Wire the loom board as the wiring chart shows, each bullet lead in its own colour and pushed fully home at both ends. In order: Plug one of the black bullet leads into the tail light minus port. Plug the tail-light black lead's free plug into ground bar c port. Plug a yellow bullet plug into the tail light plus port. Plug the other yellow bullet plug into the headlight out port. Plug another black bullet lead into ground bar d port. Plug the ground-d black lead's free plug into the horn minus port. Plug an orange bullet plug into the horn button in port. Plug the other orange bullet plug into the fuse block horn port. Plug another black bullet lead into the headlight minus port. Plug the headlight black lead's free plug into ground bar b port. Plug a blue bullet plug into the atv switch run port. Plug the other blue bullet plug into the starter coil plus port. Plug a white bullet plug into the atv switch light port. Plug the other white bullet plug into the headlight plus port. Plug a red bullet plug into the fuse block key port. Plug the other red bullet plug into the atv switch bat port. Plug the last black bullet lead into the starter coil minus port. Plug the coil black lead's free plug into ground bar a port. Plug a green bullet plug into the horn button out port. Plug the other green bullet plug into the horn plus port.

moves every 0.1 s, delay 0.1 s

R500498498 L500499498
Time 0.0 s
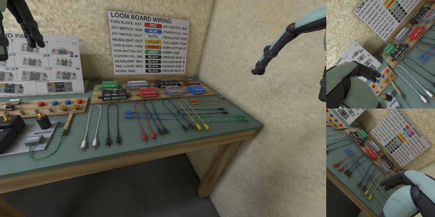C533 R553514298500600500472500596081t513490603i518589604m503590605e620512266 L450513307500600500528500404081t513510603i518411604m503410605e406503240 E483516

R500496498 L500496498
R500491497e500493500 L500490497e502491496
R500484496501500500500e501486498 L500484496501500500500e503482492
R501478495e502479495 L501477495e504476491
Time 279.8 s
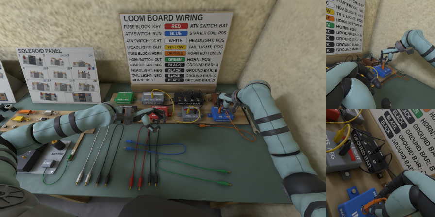C548 R571620355505600502465500594000t512531605i513550605m505537556e595601267 L502601318575547453444506417012t514478591i515444591m505463562e391582287 E514543

R504511496t504531484i506472485m500501498
R503513497t504531484i506471484
R502512498m500501499
R502510499i506470484
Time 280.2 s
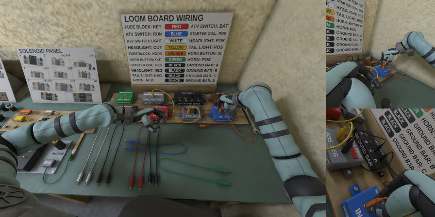C548 R572621354505600503465499594000t511533604i513550605m505537554e596602266 L503601319575547453444507417012t514478591i515444591m505463562e391582288 E514543

R502504500
R501496500
R501495500
R501495499
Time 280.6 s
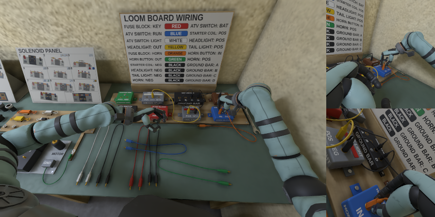C548 R572622354505600502465500594000t510533604i514550605m505538553e596602265 L503601318575547453444506417012t514478591i515444591m505463562e391582287 E514543

hold
Rt507531483
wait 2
R501499498t507533482i506469482
R501503497t507533481
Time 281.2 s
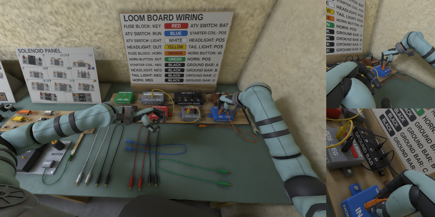C548 R572621354505600502465500594000t510533604i514550605m505538553e596602265 L502601318575547453444506417012t514478591i515444591m505463562e391582286 E514543

R501507497i506468481
R502510497
R502510498
R502508499
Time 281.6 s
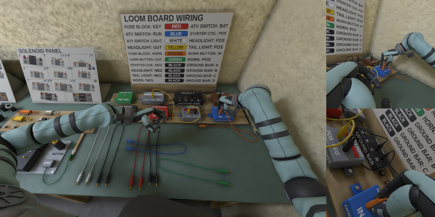C548 R572622354505600503465499594000t509534604i514550605m505538553e596603265 L503601318575547453444507417012t514478591i515444591m505463562e391582287 E514543

R502503499
R502498499
R501497499
R501497499
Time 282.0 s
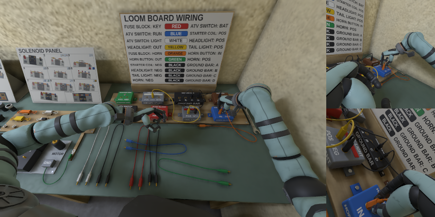C548 R572622354505600502465499594000t509533604i514550605m505538553e596602265 L503601318575547453444506417012t514478591i515444591m505463562e391582287 E514543

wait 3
Ri506469482
Rt506524488i504476488m500500502
Rt504505497i501493497m500497504
Rt503491500i499505500m500499508
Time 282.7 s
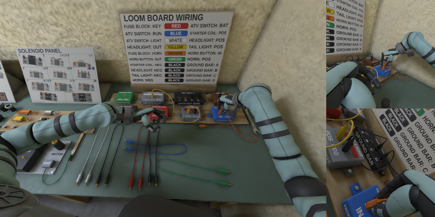C548 R572622354505600502465500594000t510533604i514550605m505538553e596602265 L502601318575547453444506417012t514478591i515444591m505463562e391582287 E514543

Rt503489500i499507500
Rt503489500i499508500m500501507
Rt501493500i499505500m500502505
Rt500498500i499501500m500501504
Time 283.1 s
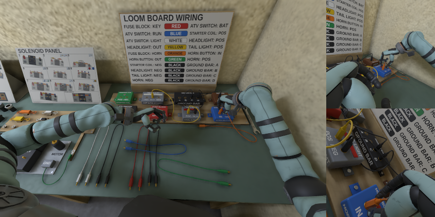C548 R572621354505600502465500594010t513523604i513556605m505536560e596602265 L502601318575547453444506417012t514478591i515444591m505463562e391582287 E514543

Ri500499500m500501504
hold
Ri500499500
Rm500500501
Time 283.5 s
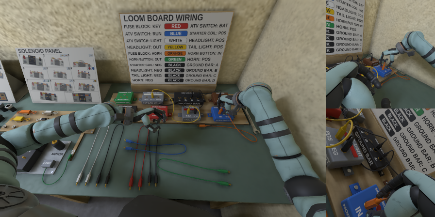C548 R572621354505600502465500594013t513521604i513557605m505537564e596602265 L502601318575547453444506417012t514478591i515444591m505463562e391582287 E514543

R500498499
R500493499
R500487499m499500500
R500482499
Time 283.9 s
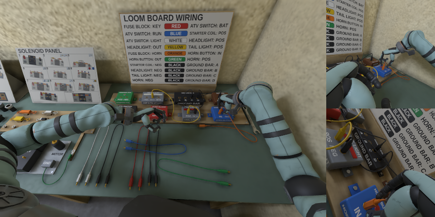C548 R572620354505600502465500594013t513521604i513557605m505537564e596602265 L502601318575547453444506417012t514478591i515444591m505463562e391582287 E514543

R500478499m500500499
R500474499m500500498
R501474499
R501484498m500500499
